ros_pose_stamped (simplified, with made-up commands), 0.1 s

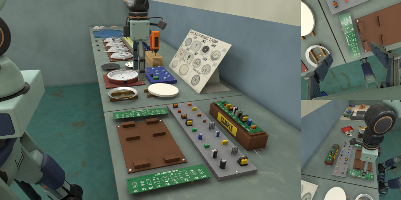R 425 185 193, 0 0 -100, -1 -100 0, 108. Base. Camera 304 -591 467, 18 88 -45, 98 -20 0
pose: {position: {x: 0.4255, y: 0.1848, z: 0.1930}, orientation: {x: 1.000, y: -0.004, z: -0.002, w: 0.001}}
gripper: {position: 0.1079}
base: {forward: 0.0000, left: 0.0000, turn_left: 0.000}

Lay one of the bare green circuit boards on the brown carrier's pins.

pose: {position: {x: 0.4288, y: 0.1834, z: 0.1320}, orientation: {x: 1.000, y: -0.004, z: 0.001, w: -0.004}}
gripper: {position: 0.0699}
base: {forward: -0.0001, left: 0.0000, turn_left: 0.000}
